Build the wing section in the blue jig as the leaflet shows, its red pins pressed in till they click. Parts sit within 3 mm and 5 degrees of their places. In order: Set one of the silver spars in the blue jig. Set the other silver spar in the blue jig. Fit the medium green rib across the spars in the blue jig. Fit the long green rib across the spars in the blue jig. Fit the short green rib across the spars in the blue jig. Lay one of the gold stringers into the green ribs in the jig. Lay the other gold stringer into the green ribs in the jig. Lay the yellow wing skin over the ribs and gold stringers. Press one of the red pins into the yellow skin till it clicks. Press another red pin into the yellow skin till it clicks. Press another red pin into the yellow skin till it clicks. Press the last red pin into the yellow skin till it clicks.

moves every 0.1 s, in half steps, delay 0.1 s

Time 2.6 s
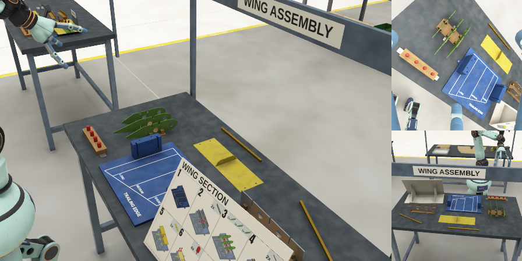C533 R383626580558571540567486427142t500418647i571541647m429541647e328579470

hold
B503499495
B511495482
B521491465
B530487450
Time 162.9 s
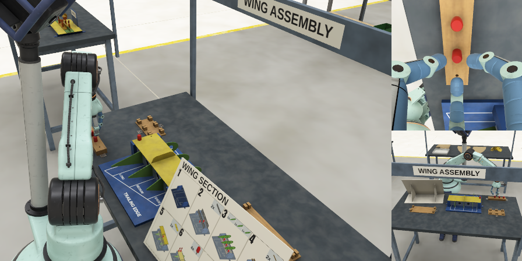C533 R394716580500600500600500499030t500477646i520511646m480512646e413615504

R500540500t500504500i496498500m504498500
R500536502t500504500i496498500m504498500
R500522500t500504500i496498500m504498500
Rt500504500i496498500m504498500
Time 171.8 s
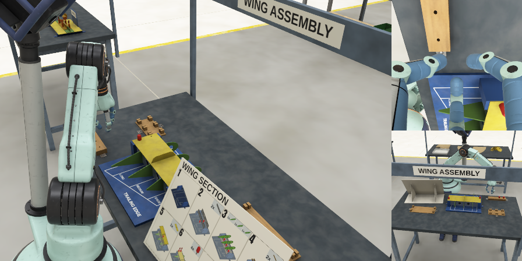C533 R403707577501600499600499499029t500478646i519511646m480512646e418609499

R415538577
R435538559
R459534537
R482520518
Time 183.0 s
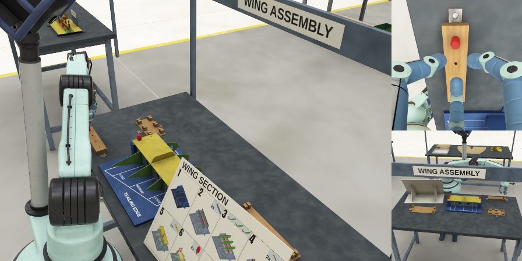C533 R382713599500600499600500499030t500477647i520511647m480511646e403641515

R494522510
hold
hold
hold
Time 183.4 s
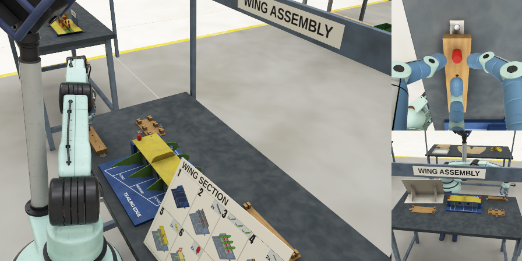C533 R382716600500600500600500499030t500477647i520511647m480511646e403645516

R500516500t500506500i496498500m504498501
R500534502
R500540502t500506500i496498500m504498500
R500534500t500506500i496497500m505497500
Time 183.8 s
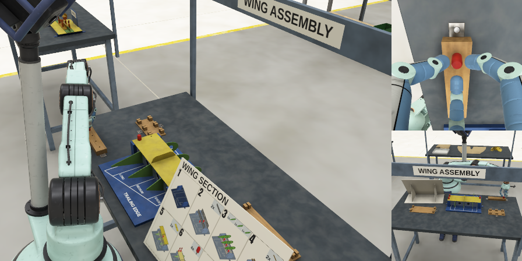C533 R382720601500600500600500499022t500482647i517510647m483510647e403646517

R500522500t500506500i496497500m505497500
Rt500506500i496497500m505497500
R500500500t500501500i495498500m501499500
Rt500500499i495498500
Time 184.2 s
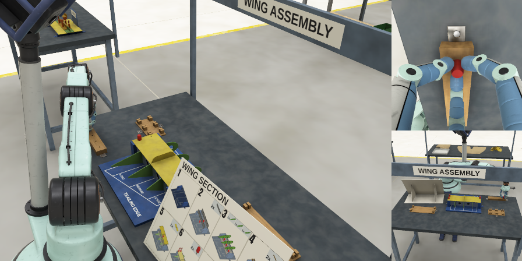C533 R382724601500600500600500499013t500487648i513507647m486508648e403648517

Rt500514493i485492491m517490490
Rt500524486i475485480m529484479
Rt500525484i473484477m531483476
Rt500524485
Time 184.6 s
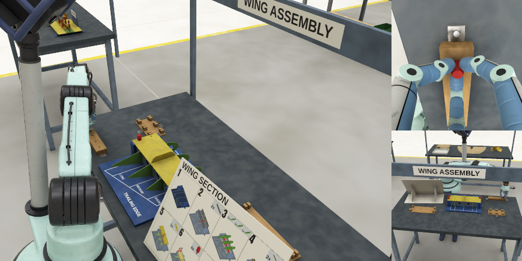C533 R382724600500600500600500499009t500489646i511506646m487507647e403648517

Rt500523486
hold
R500496500
R500476500
R504454498
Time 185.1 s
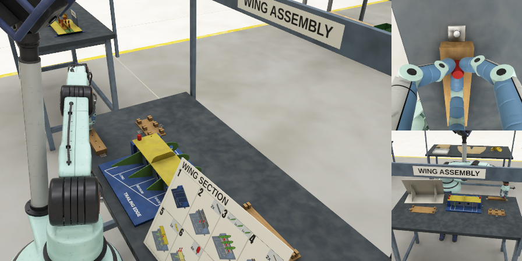C533 R382724601500600500600500499009t500490646i511506646m487507647e403648517

R524442488
R548440477
R576446465
R595460455
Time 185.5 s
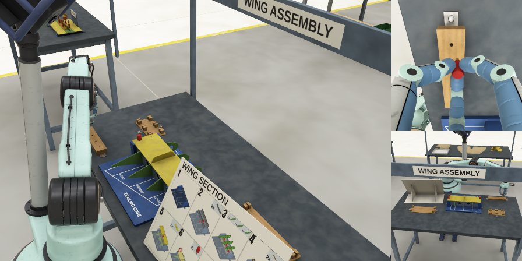C533 R387712598500600500600500499009t500490646i511506646m487507647e406636514

R607470448t500524485i471483476m531481475
R611478446t500527482i468482472m534479470
R613484446t500529480i466480468m537478466
R615488444t500530478i465479465m538478463
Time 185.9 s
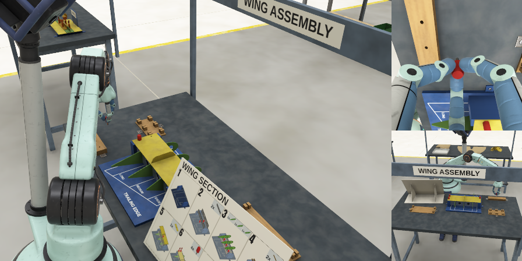C533 R412705586500600500600500499008t500490646i510506646m487507647e424613502

R613492446m538478464
R615494446t500528480i467481469m536479467
R611498446t500529480i466480468m537478466
R605498451t500526483i469482473m534480471
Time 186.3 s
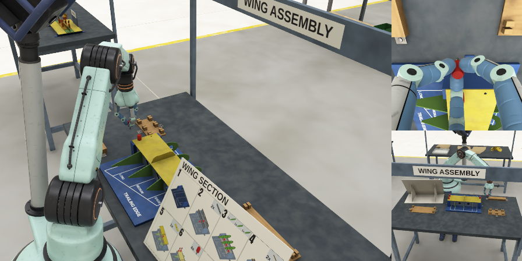C533 R437703574500600500600500499008t500490646i510506646m488507646e436605493

R583500461t500529480i466480468m537478466
R554500475t500526483i469482472m534480471
R526500488t500525484i469482474m534480472
R508500496t500522487i473484479m530482477
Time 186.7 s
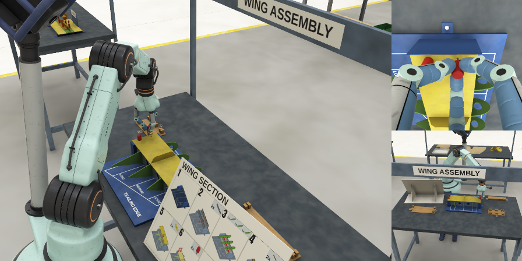C533 R453703567500600500600500499008t500490646i510506646m487507647e441602489

hold
hold
hold
R500500500500500498500
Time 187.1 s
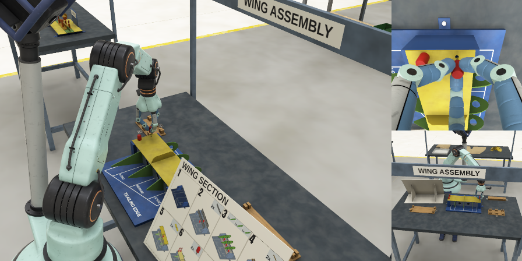C533 R454703566500600500600500499009t500489646i511506646m487507647e441602489

R498502500498500498500
R498506500498500498500
R500510500
R502512500
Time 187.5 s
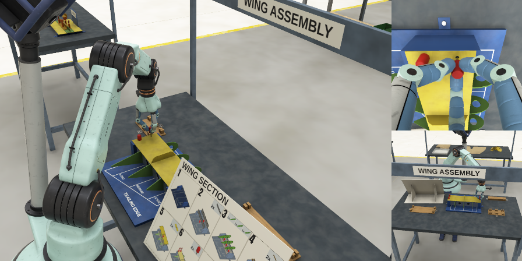C533 R453704566501600499600499499009t500489646i511506646m487507647e441603490

R502510500
R500506500
Rt499525484i470483474m533481473
Rt499528481i467481470m536479468
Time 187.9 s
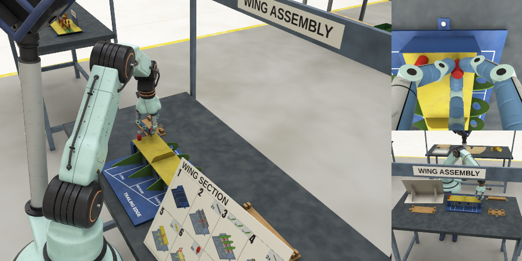C533 R453706566501600499600499499009t500489646i511506646m487507647e441603490

Rt499531478i464480465m538478464
R500504500t499530478
R500510500t499530478
R502516500t499530479
R502522500
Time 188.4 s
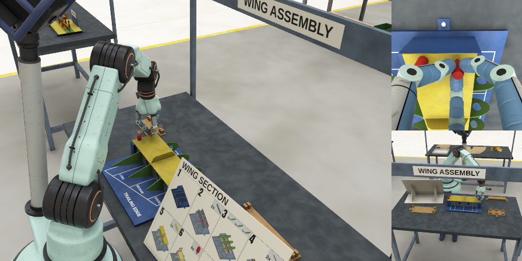C533 R453706566501600499600499499008t500490646i510506646m487507646e441603490

R500522500
R500520500
R502522500
Rt500530478i465480467
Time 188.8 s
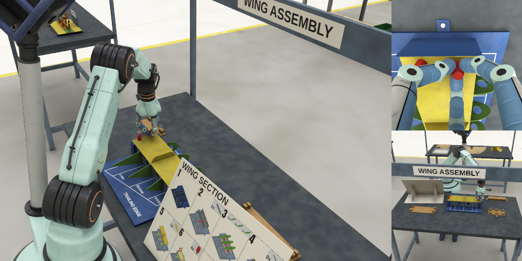C533 R453709566501600499600499499008t500490646i510506645m488507646e441604491

R502516500
R502510500
R502506500
R502502500
R502500500
hold
R502500500
